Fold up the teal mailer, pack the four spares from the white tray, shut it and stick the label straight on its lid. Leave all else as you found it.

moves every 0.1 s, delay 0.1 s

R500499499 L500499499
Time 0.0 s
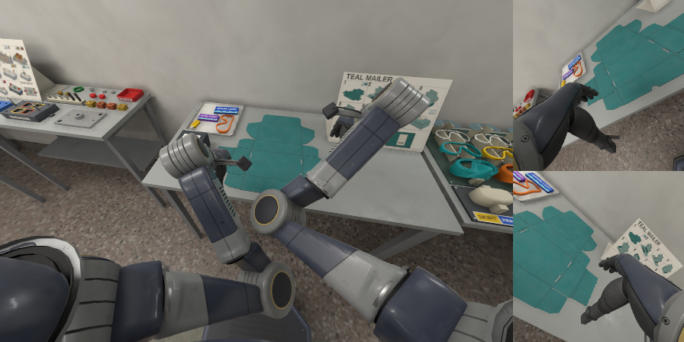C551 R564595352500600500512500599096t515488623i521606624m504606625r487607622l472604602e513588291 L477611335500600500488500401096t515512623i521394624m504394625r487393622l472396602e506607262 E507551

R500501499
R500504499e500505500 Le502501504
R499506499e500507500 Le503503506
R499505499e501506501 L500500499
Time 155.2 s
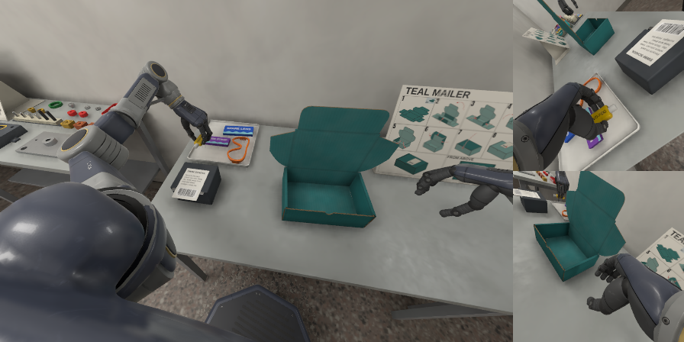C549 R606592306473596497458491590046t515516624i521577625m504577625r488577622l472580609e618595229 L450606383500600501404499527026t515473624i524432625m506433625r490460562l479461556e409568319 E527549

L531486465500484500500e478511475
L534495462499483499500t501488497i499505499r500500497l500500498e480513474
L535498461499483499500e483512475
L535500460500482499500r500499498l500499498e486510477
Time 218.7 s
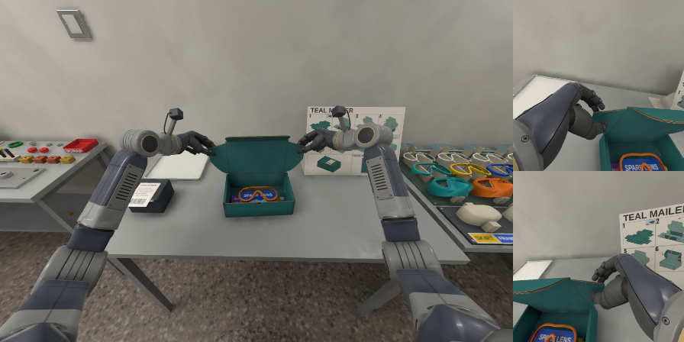C539 R542586391427567517519496598016t515530624i524561626m506561626r490540566l478539559e587602296 L462586387571566524529503404019t515471624i524438626m506437625r490460566l478461560e407598290 E498538

Rt500504500i500493499m500494499 Lt500497500i500506499m500505500
Rt500505500i500493499m500494499 Lt500497500i500505500m500505500
Rt499505500i500494500m500494500 Lt500497500m500505500
Rt499505500i500496500m500495500 Lt500496500i500504500m500505500
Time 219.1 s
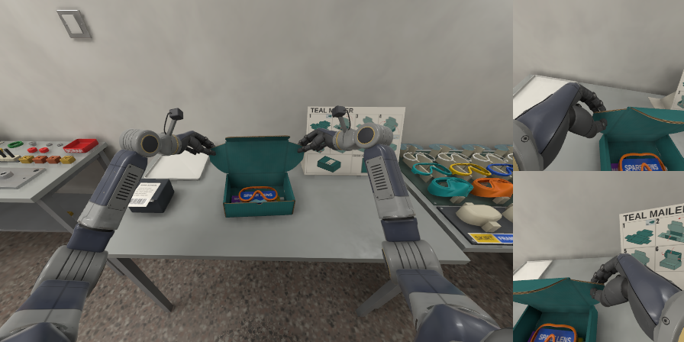C539 R542586391427567517519496598004t515535624i524553625m506555625r490540566l478539559e587602296 L462586387571566524529503404010t515468624i524444625m506442625r490460566l478461560e407598290 E498538

Rm500500499 Lt500496500i500505500m500505500
Rt501508497i499497498m500496497l501500499 Lt500496500m500505500
Rt502516494i498493497m499492496r500500497l501500497 Lt500496501m500500499
Rt503521491i497490496m499489495 Lt500499500m500501499
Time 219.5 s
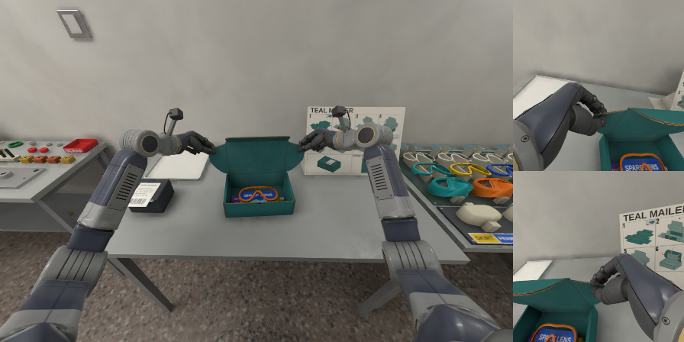C539 R542586391427567517519496598000t515538624i524551625m506553625r490540565l479539558e587602296 L462586387571566524529503404001t515464625i524449626m506447626r490460566l478461560e407598290 E498538

Rr500500497l501500497 Lt501492497i499504498m500505497r500500499l500500499
Ri497490496m500489494r500500497l501500498 Lt501485494i498508497m499509496r500500497l501500497
Rl500500498 Lt502480492i497510496m499511495
Rr500500497l500500498 Lr500500497l501499497
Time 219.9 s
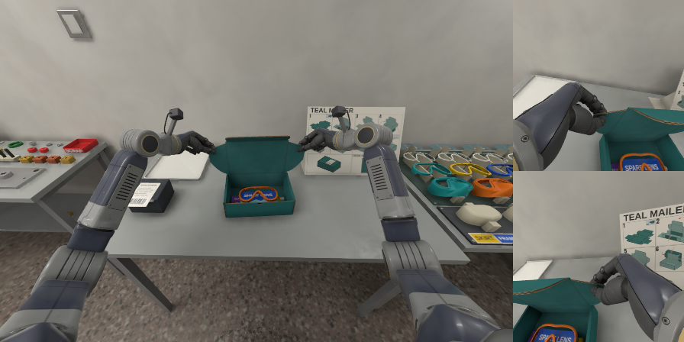C539 R542586391427567517519496598000t515539624i523550625m508553625r490540561l479539555e587602296 L462586387571566524529503404000t515462624i523450625m506448625r490460563l479461557e407598290 E498538

Li497510496r500500497
Rr500501497l500501498 Lr500500497l500500498
Lm498510495r500500497l500500498
R500499498500503500500 L500499498500498500500
R500499496500507501500r499501499l500501499 L500500497501493500500t503480492r500499497l500499498
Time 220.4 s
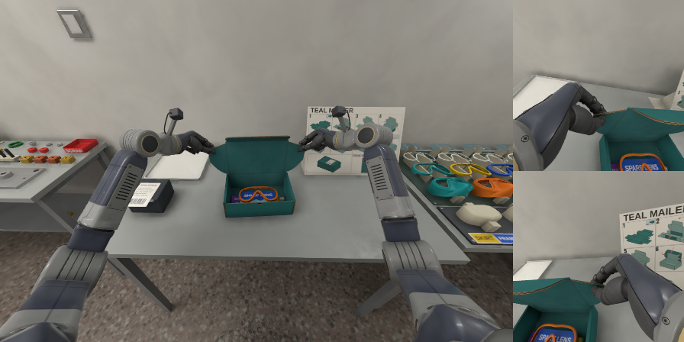C539 R542586391428567518520496598000t515539624i523550625m508553625r490541558l479540552e587603296 L462586387571566524530504405000t514462624i523451625m505448625r490460559l479460554e407598289 E498538

R500499495500509501500 L500500495500490499500
R500499495500510500500e501505495 L501500495500490499500
R499500494500513500500i498491496m497489494r500501499l500501499 L501500494500488500500i498509496r499499499l500499498
R498500491500516500500 L502501491499485500500
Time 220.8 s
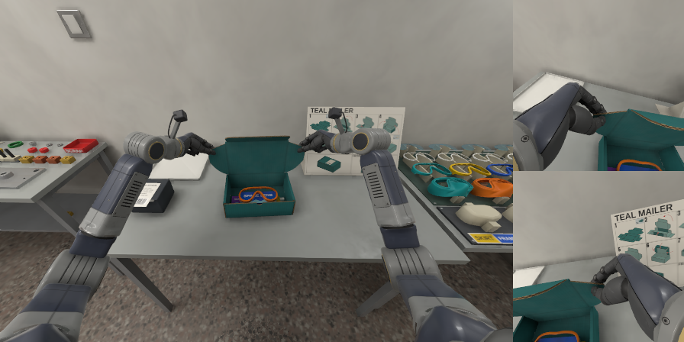C539 R542586390430566528534496594000t515539624i523550625m508553625r490542557l478541552e587605294 L462586386568565534542504409000t514462624i523451625m505448625r490459557l478459552e408601288 E498538

R497500488500517501500 L504501488499482499500
R496500486500518501500 L506501487500482499500r500498499e508504503
R493501486499518501500 L508501486500482500500
R490500485499517501500t505519492i498493497m498486493r500501499 L510501486500482499500
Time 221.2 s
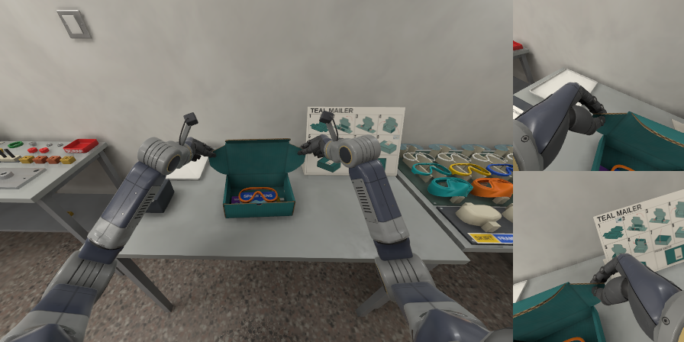C538 R542586385441565548561497579000t514539624i524550625m507555626r490542556l478542551e583611291 L463586381554565553568503426000t513462624i523451625m505447626r490457556l478458551e411603289 E498538

R487501485500517500500 L514501487500483499500m500513493
R484501487500516500500e486500507 L517501488499484499500
R482501488499515501500t506518493i497491496m500487493e486497510 L518501489499485499500
R481501490499514501500 L519501492500486499500i498511495m501510495
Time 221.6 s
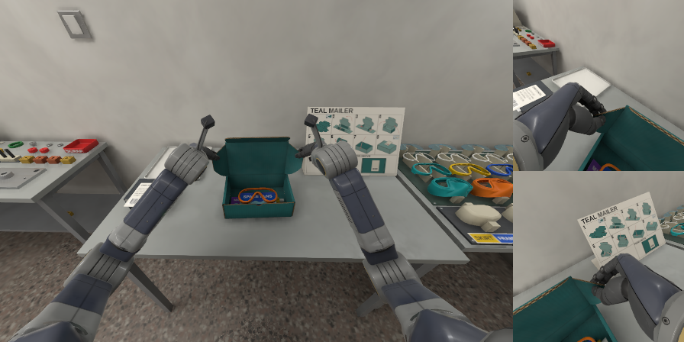C538 R537586380454564562579497561000t515539624i524552626m505552625r490543556l478542551e577611294 L467586377540564565585502447000t515462624i523449626m505449625r490457556l478458551e419603295 E498538

R481501493499511500500t504519492i497489495m501491495 L519501494500489500500
R482501495499508500500 L518501496499492500500t501481492m500507496
R485502493501505500500 L516502495500495500500e512495508
R488505490503501500500 L513505491502499500500
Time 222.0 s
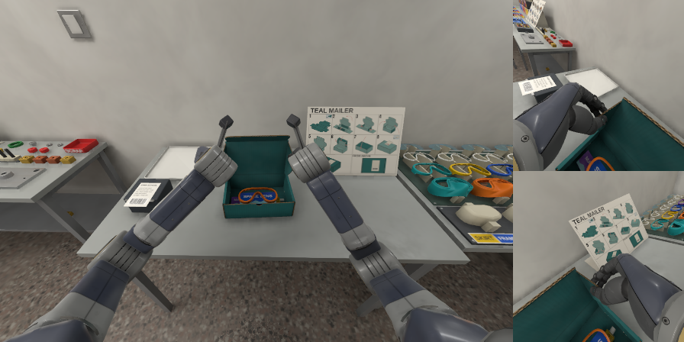C539 R532586377464563568587498548000t518538624i524553626m507550624r490543556l478542551e571610297 L473586375530563571592502460000t518463624i526448626m506451624r490457556l478458551e427601299 E498538

R492509485504499500500t500520492 L510509486505502501500m499505498
R495513482505498500500 L507513482506502501500
R496517481506497500500 L506516481506502501500t497479492m500503499
R496521481507497500500 L507520481507503501500
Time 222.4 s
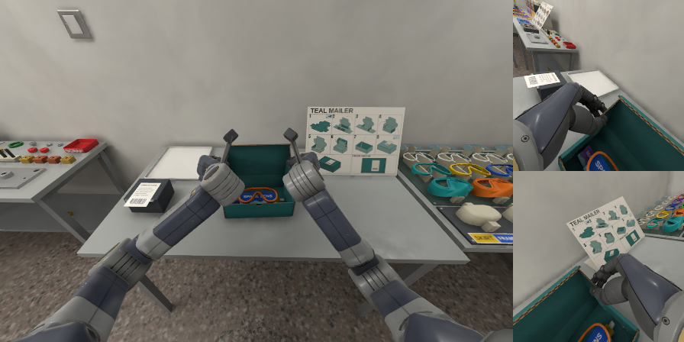C538 R532590371464556575588493547000t518537624i524553626m507550624r490543556l478542551e572619289 L474590368528556578592506462000t518463624i526448626m506452624r490457556l478458551e426607294 E498538

R495524482507498500500t499521492m498493497e503525463 L507523482507503501500e492521478
R495527484506498500500e501523460 L506525484506503501500e492519477
R495528487506497500500e497523457 L506527488506503502500e493519476
R496528489506497500500t499521491i497487495m500495497e493521456 L506527490506502502500e494518477
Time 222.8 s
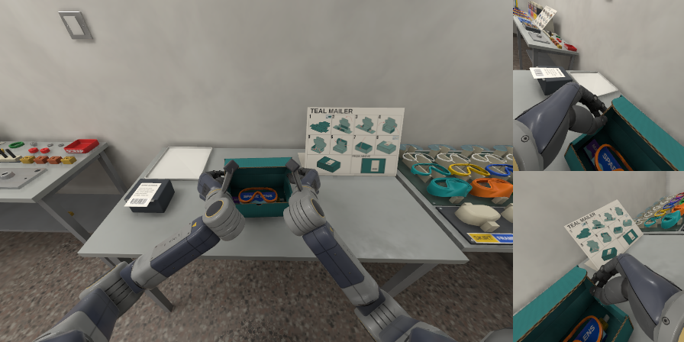C538 R532599364464546581588488546000t518538625i524554626m506550624r490543556l478542551e572630271 L475599362528546584592512463000t517464625i526448626m507451624r490457556l478458551e422616284 E498538

R495525491505498499500 L506524491505502501500e496514479
R495521494504498499500 L506520494504503501500e496510483
R494516496502497500500 L506515497502503501500
R494510499 L505509499t498478491i494514494m499502499
